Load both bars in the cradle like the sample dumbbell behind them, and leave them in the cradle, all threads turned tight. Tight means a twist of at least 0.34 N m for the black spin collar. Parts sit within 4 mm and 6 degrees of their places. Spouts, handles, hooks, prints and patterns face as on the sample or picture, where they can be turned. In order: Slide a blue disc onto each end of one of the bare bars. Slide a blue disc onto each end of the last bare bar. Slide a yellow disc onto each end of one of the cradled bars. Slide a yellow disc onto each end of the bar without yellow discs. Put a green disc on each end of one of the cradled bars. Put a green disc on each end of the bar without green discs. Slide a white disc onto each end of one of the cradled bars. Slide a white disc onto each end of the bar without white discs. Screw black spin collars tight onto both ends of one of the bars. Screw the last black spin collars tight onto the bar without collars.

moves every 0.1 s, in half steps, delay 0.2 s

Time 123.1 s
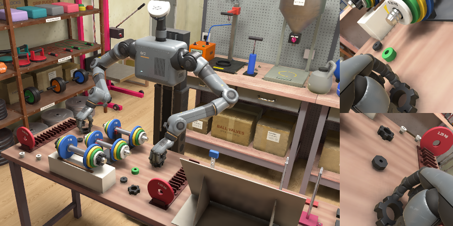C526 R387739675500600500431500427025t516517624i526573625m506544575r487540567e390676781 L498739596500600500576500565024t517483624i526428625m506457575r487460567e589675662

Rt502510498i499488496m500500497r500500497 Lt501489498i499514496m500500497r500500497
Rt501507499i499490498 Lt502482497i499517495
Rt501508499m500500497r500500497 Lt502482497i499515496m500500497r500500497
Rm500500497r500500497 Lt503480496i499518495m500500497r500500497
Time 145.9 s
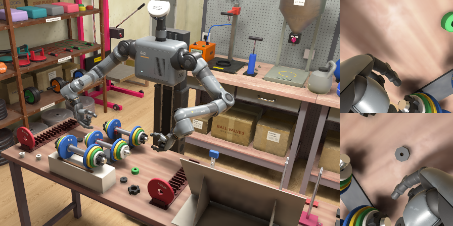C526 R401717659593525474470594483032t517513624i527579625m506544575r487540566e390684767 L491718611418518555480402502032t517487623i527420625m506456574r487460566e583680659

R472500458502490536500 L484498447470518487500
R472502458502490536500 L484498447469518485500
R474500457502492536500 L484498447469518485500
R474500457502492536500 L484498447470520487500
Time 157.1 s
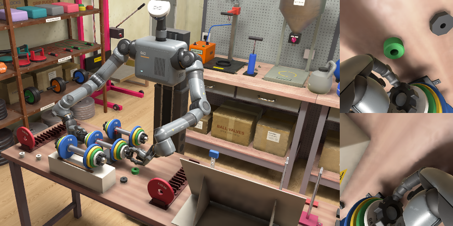C526 R397724627587500451489597481023t517518623i526571625m506545563r486543556e394689739 L465724590412500547489403479023t517481623i526429625m506455563r486457556e549684641

R502498499521500488500t503519496i499482495 L496500500481500511500
R504498500528500484500 L494502501474500515500
R503500501531498482500t504518497 L495500503469500518500
R503498501531498482500 L497500502467500518500
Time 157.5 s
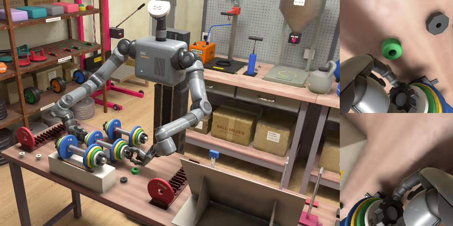C526 R397723626587500451493599488022t516519623i526570625m506545563r486543556e393688737 L465724590411500547493401486023t517481624i526429625m506455563r486457556e551685643

R504498500533500482500 L496500500467500518500t503482496e525514525
R504498500533500482500 L497500502467500518500
R503498501531498485500 L497500502469498518500
R503498501520498491500 L497500502481498511500
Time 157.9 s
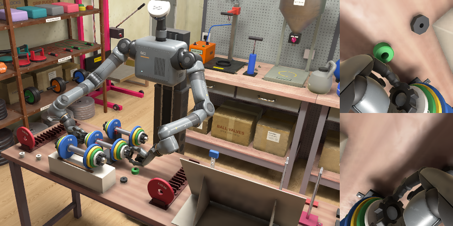C526 R397723626587500451507599511023t516519623i526570625m506545563r486543556e392684730 L465725590412500547505401510023t517481623i526429625m506455563r486457556e556688648

R503498501 L497498502493500504500
hold
hold
R501502502t501509499i499491498 L498500501t501490499i499509498
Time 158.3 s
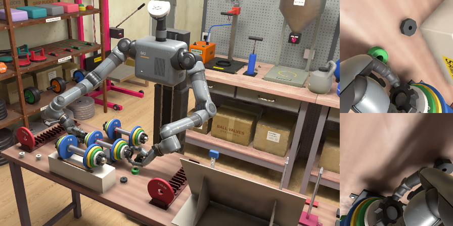C526 R397723626587501451514596526023t516519623i526570625m506545563r486543556e391682725 L465725590411500546513404524023t517481623i526429625m506455563r486457556e559690652

Rt499500500i500499500 L497502499t501500500i500501500
Rt500499500i500501500 Lt500501500i500499500
R501500502t500499500i500502500 L498498501t500501500i500498500
R500496500t500499500i500502500 L499496503t500501500i500497500
R498494501t500498500i500503500 L501494502t500502500i500497500
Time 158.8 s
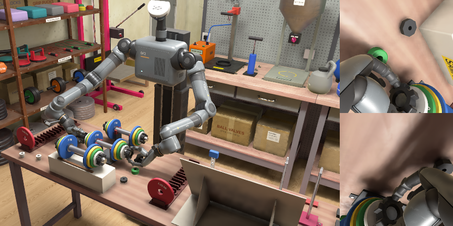C526 R397723627588500452514596526025t516517624i526571625m506545563r486543556e391682725 L465725589412500547513404524025t517483623i526428625m506455563r486457556e558690652

R497492499t501493500i501509500m500499504r500499504 L503494501t501508500i501490500m500501504r500501504
R500490500498500501500t500491500i501513500m500500506r500499505 L503492501502500499500t500509500i501486499m500502507r500501505
R505488509485500506500t500493500i501510500m500501507r500500506 L496486493514500492500i501490500m500501508r500501505
R512488521473500513500t500497500i500504500m500500506r500499505 L491478484526500485500t500503500i500497500m500500507r500501506
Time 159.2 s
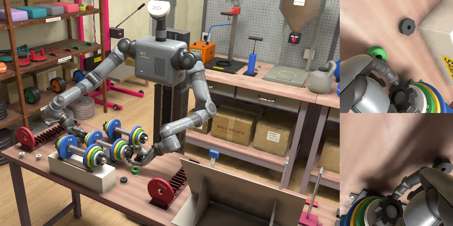C526 R397722627588501452514596526030t516514624i526576625m506544564r487542557e391682725 L465724590412500547513404524031t517486623i526423625m506455564r487458557e559690652

R515482531469500518500m500499505r500499505 L486468478531502482500r500501505
R518472533469500518500 L485458477531502482500i500502500m500500503r500501504
R517460530469500515500m500500502r500499502 L489448483530500483500i500503500
R512450518471500514500i500498500 L497446499526500485500i500503500
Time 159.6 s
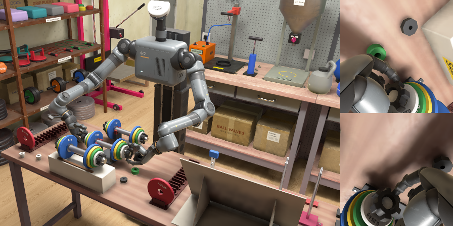C526 R399719630588500452505599510041t516507624i527586625m506544573r487541564e391686736 L463720587412500547504400508042t517493623i527412625m506456573r487460565e555686645

R500448496482500508500i500497500 L508454518516502491500i500503500
R487456473i500496500 L519468538i500505500
R479474454 L525492550
R478496448500500500500 L525516548
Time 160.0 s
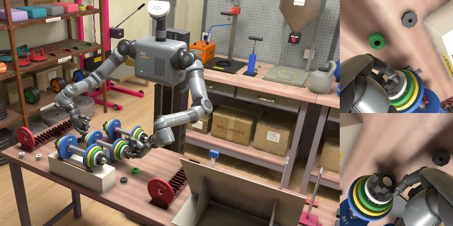C526 R401710634588500452495599491041t516507624i527585625m506544574r487540566e391688747 L462709586412500547495401490041t517493623i527415625m506456575r487460566e552681640

R481520453 L519536538i500498500
R485538465 L509550525i500497500
R493550483i500502500 L496556505i501495500
R504554503i500503500 L487554484i501494500
